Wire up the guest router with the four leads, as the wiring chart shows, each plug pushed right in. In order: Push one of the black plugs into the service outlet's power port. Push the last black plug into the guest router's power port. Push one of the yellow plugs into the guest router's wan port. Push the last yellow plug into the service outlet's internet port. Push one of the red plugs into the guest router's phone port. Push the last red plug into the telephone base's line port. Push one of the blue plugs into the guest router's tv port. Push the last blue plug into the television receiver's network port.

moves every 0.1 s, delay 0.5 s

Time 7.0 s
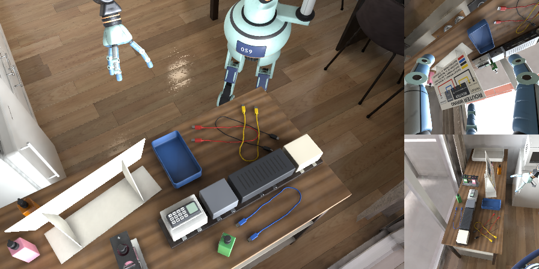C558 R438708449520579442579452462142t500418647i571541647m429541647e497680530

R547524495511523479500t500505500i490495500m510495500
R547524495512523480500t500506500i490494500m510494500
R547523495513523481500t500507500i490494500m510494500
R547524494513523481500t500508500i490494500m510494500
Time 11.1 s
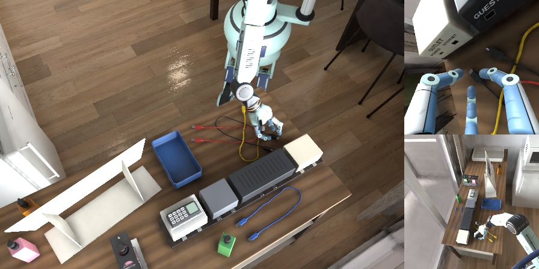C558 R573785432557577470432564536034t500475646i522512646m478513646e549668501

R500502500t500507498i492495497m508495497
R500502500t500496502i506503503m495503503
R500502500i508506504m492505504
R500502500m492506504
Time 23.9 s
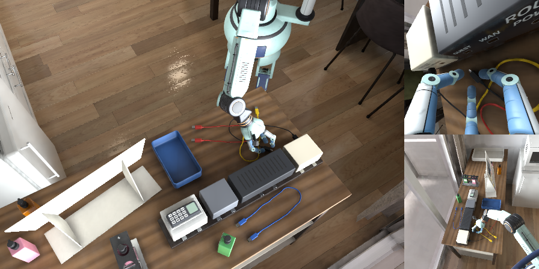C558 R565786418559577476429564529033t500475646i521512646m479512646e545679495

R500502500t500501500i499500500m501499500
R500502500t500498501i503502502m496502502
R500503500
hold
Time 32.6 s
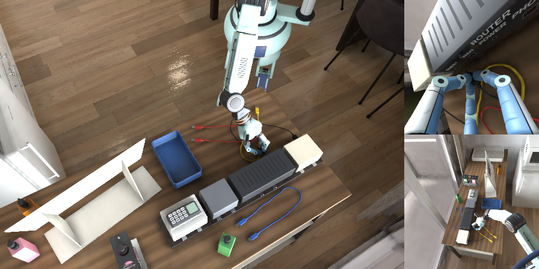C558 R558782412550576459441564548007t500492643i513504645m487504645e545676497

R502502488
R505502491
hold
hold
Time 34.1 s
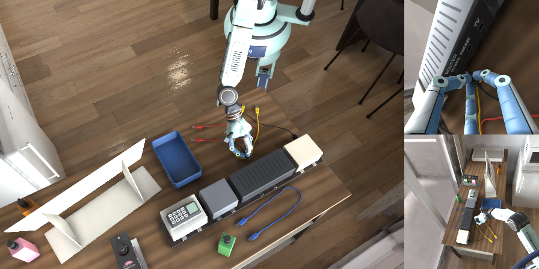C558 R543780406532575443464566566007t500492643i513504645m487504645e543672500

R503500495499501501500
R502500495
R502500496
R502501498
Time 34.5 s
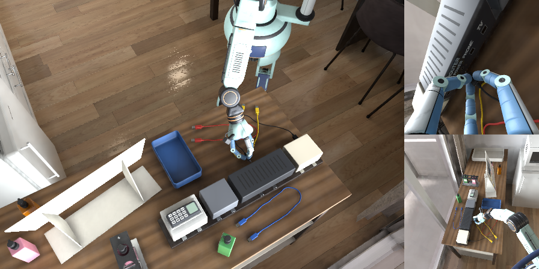C558 R544780403530575441465566566007t500492643i513504645m487504645e544673499

R502502499
R502503499
R502502498
R501500497i489498495
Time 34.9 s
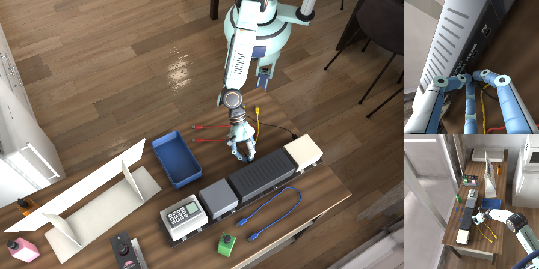C558 R545780401529575440465566566007t500492643i513504645m487504645e545673499

R501499496
R501499496m511497495
R500500500
R500501500
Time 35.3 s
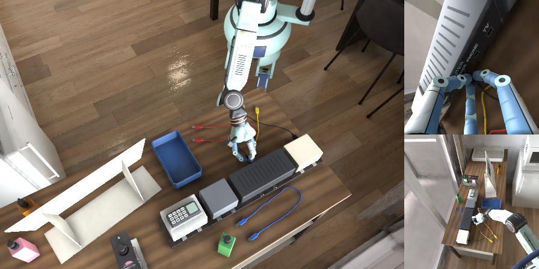C558 R546781401529575440465566566007t500492643i513504645m487505645e545674498

hold
hold
hold
hold
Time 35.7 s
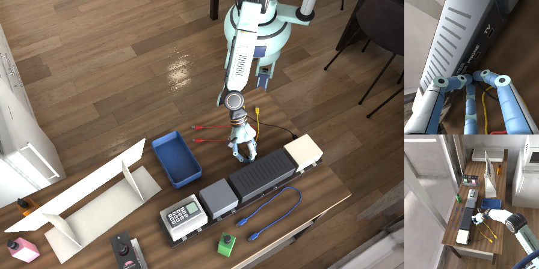C558 R546780400529575440465566566007t500493643i513504645m488505645e545674498

Ri488497494m512496494
Rt500506497i481493489m518492489
R501501500t500508496i479491487m521491487
R501501499
R502502497t500508495i479492487
R502503496
R503503496t500507496
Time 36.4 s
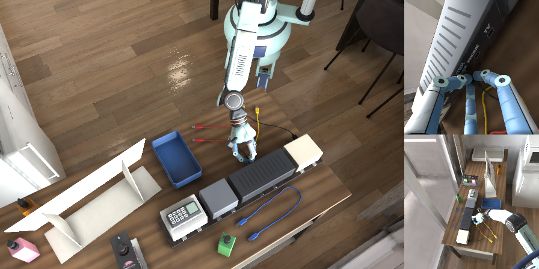C558 R546781400529575440465566566007t500492643i513504645m488505645e545674498

R504503495m521491487
R504503494
R504503494
R504503493
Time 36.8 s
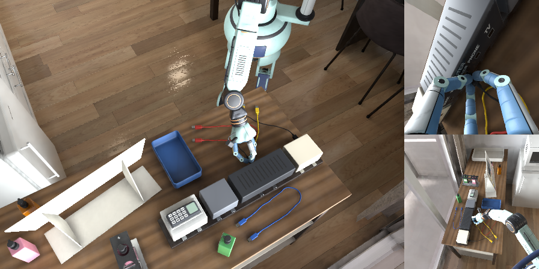C558 R546780400529575440465567566005t500494642i512504645m488505645e545675498

R504503493
R504503494
R504503494
hold
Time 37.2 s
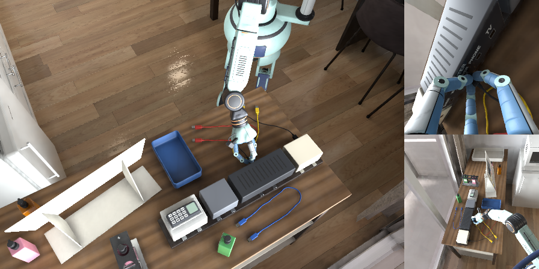C558 R547780399529575440465567566005t500494642i512504645m488505645e546675497

Rt500504498i479491486
hold
Ri481492488m518491489
R502502498t500501499i492496496m508496496
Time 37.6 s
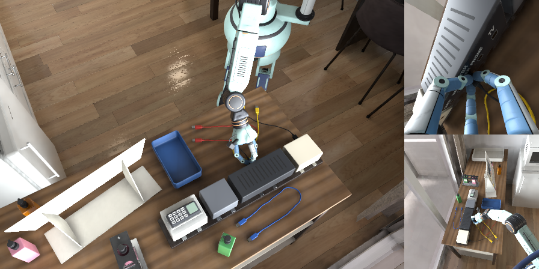C558 R547780398529575440465566566005t500495641i512505645m488506645e546676497

R500501501t500499500i501500500m499500500
R498500505t500497500i502501500m498502500
R496497508t500499500i500501500m500501500
R494490511t500498500i501502500m499502500
R494482513501499500500t500491501i505505500m494504500
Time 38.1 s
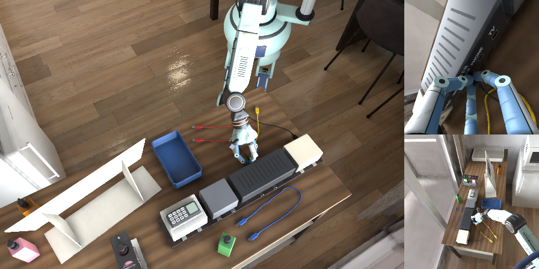C558 R547780398529575440465566566005t500495641i512505645m488506645e546675497

R495482517502491502500t500482504i511508501m488507501
R497488521502481506500t500482504m490507501
R498494522503474508500t500488503i507505501
R499499522504470509500t500494502
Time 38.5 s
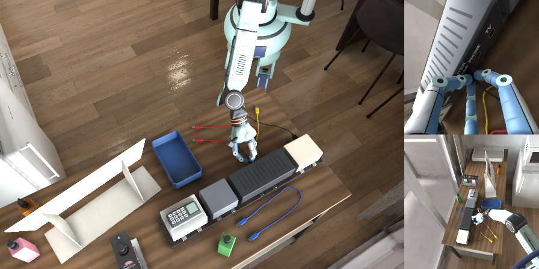C558 R546778401529575440465567566010t500493641i514506645m486507645e545672499

R500501522504469510500t500497501m499501500
R501502522504468509500i501501500
R501502521505468507500t500499500
R500502521505467506500t500499500
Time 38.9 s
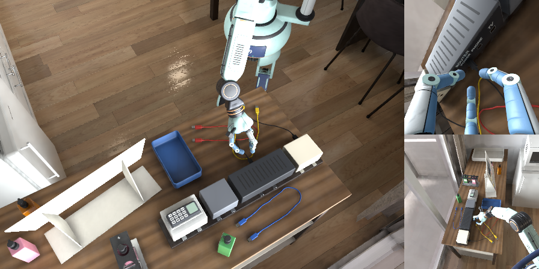C558 R544773409535578448449563559037t500475645i524513646m476513646e544667503

R501502521505467505500
R502502521506467504500
R502502521506467504500
R502502521505467504500
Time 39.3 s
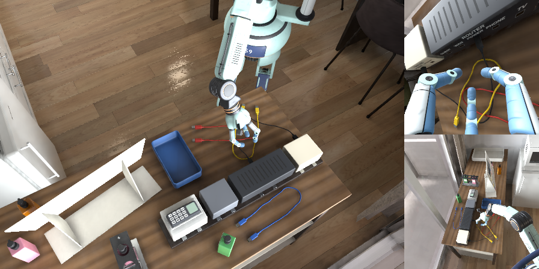C558 R545773421543586474417549526043t500471646i526515646m475515646e542668503

R502502521506468502500
R502503521507467500500
R503503521507467499500
R503503521506468499500
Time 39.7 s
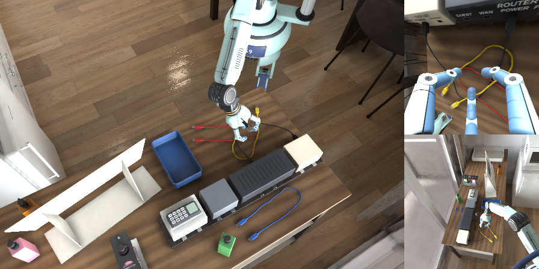C558 R545774431542590503411542485044t500470646i526515646m474515646e543673500

R503502521506468499500
R503502522507467498500
R503502522508467496500
R503502523509468495500
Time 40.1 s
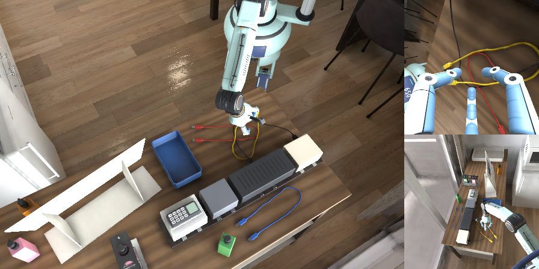C558 R546775441533590530427544447044t500470646i526515646m474515646e546678496

R503503522509469495500
R503504520508469494500
R502508519507475495500
R501511518505482497500
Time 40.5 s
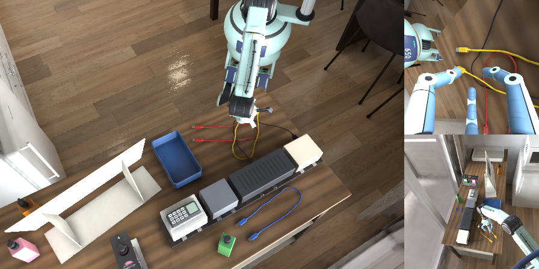C558 R547776452516585550462552424044t500470646i526515646m474515646e551680494

R501514513503491499500
R501516507501497500500
R500513503
R499506502
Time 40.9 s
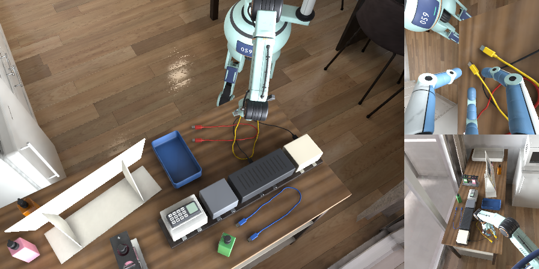C558 R547778461498578563501563422044t500470646i526515646m474515646e557680493

R500501501
hold
hold
R498501500500506500500t500503500i497499500m502499500
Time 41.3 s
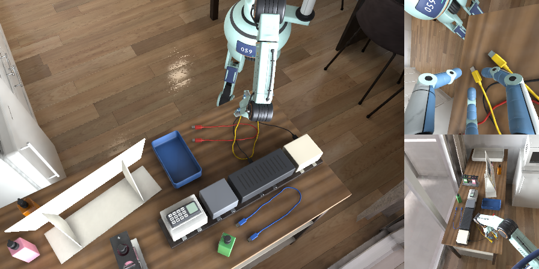C558 R547784465493576564508565424044t500470646i526515646m474515646e558681492

R497502500500513500500t500502499i497498499m503498499
R496502501500515500500t500506499i493496498m507496498
R496502501500515500500t500501500i499499500m501500500
R497502501499516500500t500503499i496498499m503498499
R497503501499515500500t500499501i501500501m499500501
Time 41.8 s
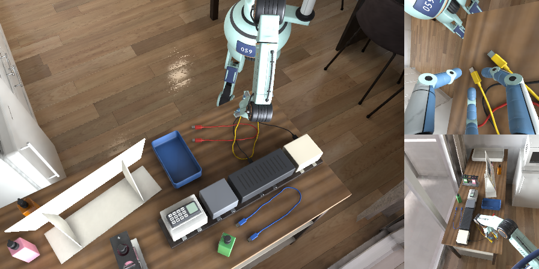C558 R547784465493576564508565424044t500470646i526515646m474515646e558682492

R497504501500512499500t500503499i496498499m504498499
R498505501500509499500t500502501i499499501m501499501
R499506500t500501500i498499500m502499500
R500506500t500501501i500500501m500500501
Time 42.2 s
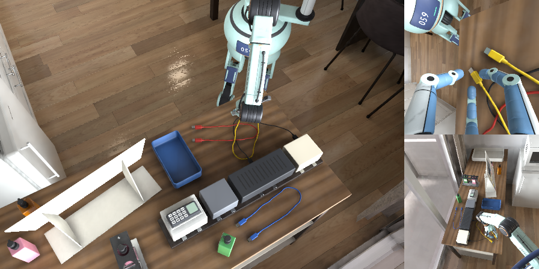C558 R546785465506576564492565424033t500475646i521512645m479512645e553683492

R500506500t500502500i498499500m502499500
R500504500t500499501i501501501m499501501
R500502500t500503499i496498499m504498499
Rt500500501i501501500m499500500
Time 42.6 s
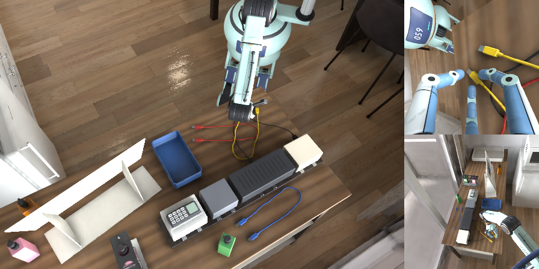C558 R545787466519577561478564427030t500477646i519511646m480511646e548684492

Rt500505500i497498500m503498500
Ri497498501
R500501500t500505500
Rt500501500i499500500m500500501
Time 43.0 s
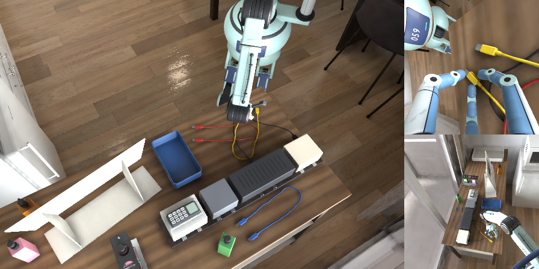C558 R545789466519577561478564427028t500477646i519511646m481511646e548686492

R500500500t500504498i495498497m504498498
Rt500507497i491495496m509495496
Rt500507497i492495496m509495496
Rt500506498i492496496m509495496
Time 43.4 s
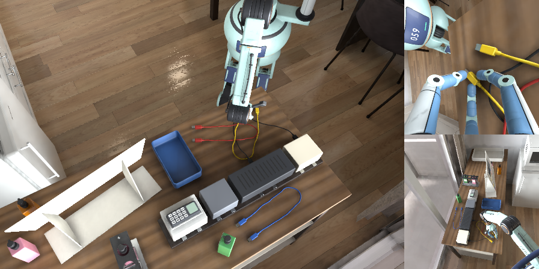C558 R545789466519577561478564427021t500482647i516509647m484509646e548686492

R500501500
hold
hold
hold
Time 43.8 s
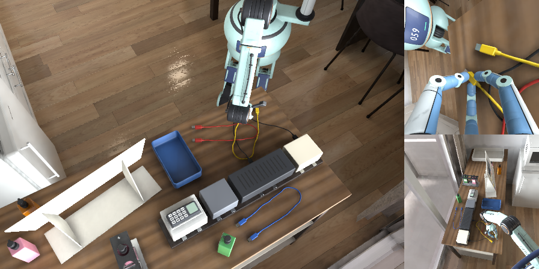C558 R545790466519577561478564427010t500489644i512505645m486506645e548686492

hold
hold
hold
hold
R500488499
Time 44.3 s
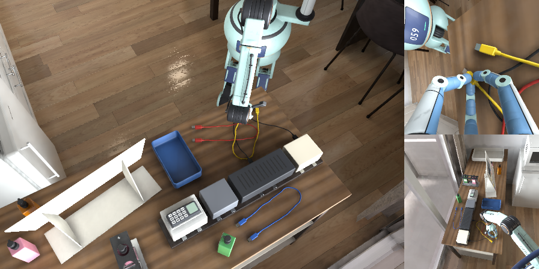C558 R545790466519577561478564427008t500491643i512505645m487505645e548686492

R500478496499502501500
R501480491496511505500
R501488487494520510500
R501493484492525512500
R501496482490527512500
R501497482490528511500
R501498481491528510500m509499496
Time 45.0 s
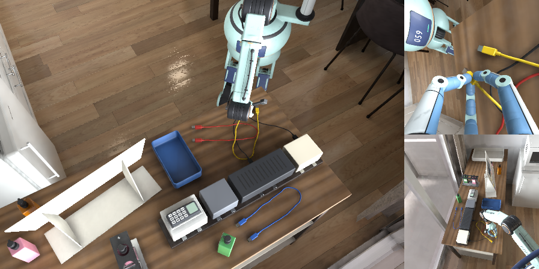C558 R545784464520578559475563426008t500491643i512505645m487505645e548683493

R502498481492529508500i492498496
R502498481492530505500
R501498481491531504500
R501498481491530503500m508498496
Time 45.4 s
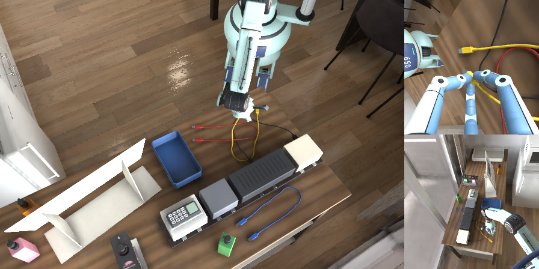C558 R546782457525588540438546437008t500491643i512505645m487505645e548674497

R502498481492530501500
R502498481492530499500i491499497
R501498481492530496500
R501498481492531494500
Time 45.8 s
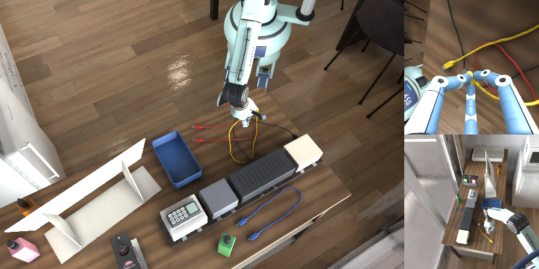C558 R547781446528595514409531472008t500491643i513504644m487505645e547667502

R501499481493530494500i491499496
R502499481493529493500
R502499481493528490500
R502499481493528487500
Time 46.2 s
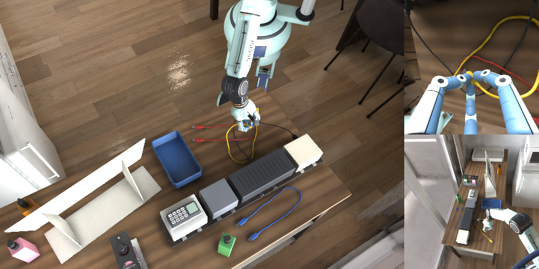C558 R548780437530595490406532512008t500491643i513504645m487505644e547663505

R502500482493527485500
R503500482493526486500
R504500482494521489500
R505501482496514492500
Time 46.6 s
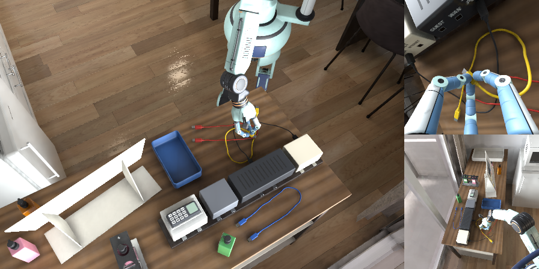C558 R548779428532589466424545547008t500491643i512504645m487505644e546661506

R507502482498507496500
R508503485499502499500
R505501490
R502501496
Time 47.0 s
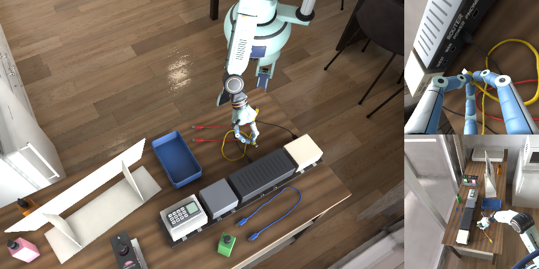C558 R549779419532578446457562565008t500491643i512504645m487505644e546663505

R501500499499500500500m508499497
hold
hold
hold
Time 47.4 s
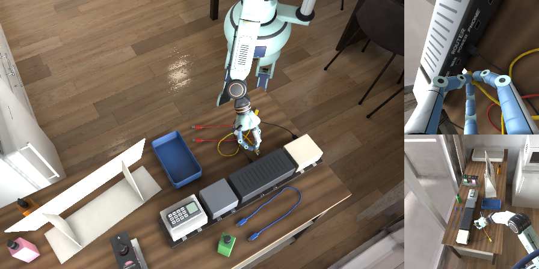C558 R552780413531576443464565567008t500491643i512504645m487505644e547666503

hold
R500500499
R501500497499500500500
R502500495498500500500
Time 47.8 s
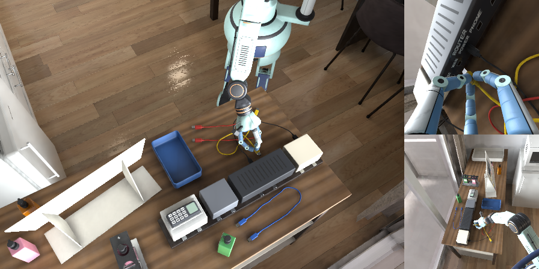C558 R552780412531576442464566566008t500491643i512504645m487505645e548666502

R502501495497500499500i491500496
R502501495497499499500
R502500495m509498496
R502500495498500500500i492498496
R502501496
R502501497
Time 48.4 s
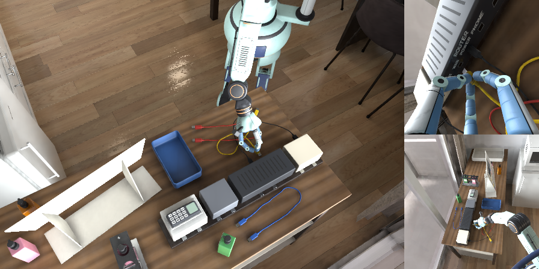C558 R553780411531575441464567565008t500491643i512504645m487505645e548667502

R501501498
R502501498
R502502498
R502501498m508498496
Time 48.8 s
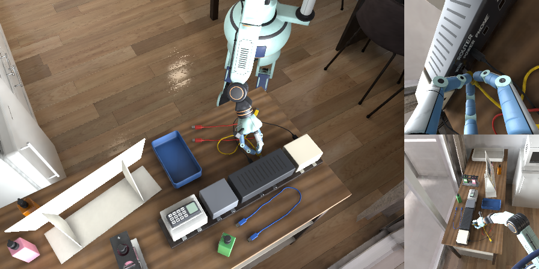C558 R554780409532572439464569562008t500492643i512505645m487505645e548668501

R502500497
R502499496
R502499495
R500500500
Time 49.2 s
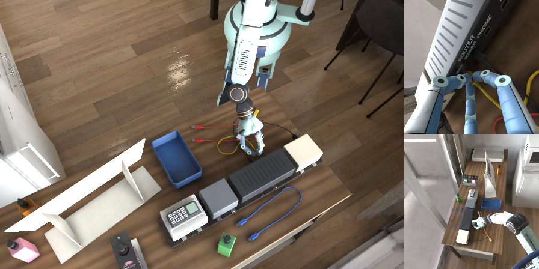C558 R555780408532572438464569562008t500492643i512504645m487505645e548669500

hold
hold
hold
Rm509499497
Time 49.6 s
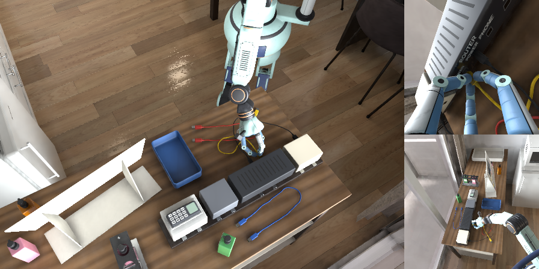C558 R555780407532572438464569562008t500492643i512505644m487505644e549670500

hold
Rt500501499i491498496m510498496
Rt500507496i484494491m516495491
Rt500509494i481492488m520493488
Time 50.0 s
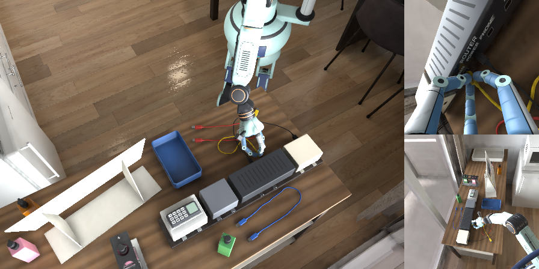C558 R555780407532572438464569562008t500492643i512504644m486504645e549669500

R500500499t500508495
R501500498t500507496
R502501498t500506497i481493488
R502501497
R503501496m520493488
R503501495t500505498i480493488
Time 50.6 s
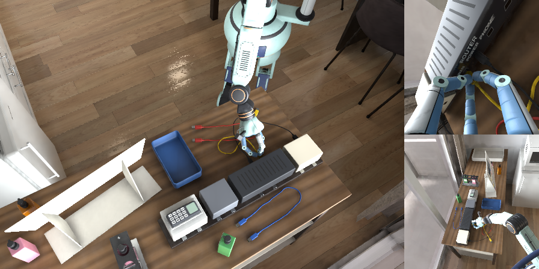C558 R555780407532572438464569562005t500494641i512504644m487504644e549670500

R503501494
R504501494t500504498
R504502493
R504502493
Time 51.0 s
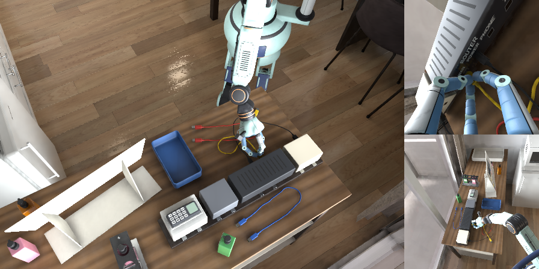C558 R555780406532572438464569562005t500495641i512504644m488504644e549670500

R505502493t500502499i480491487m520491487
R505502493m521492487
hold
hold
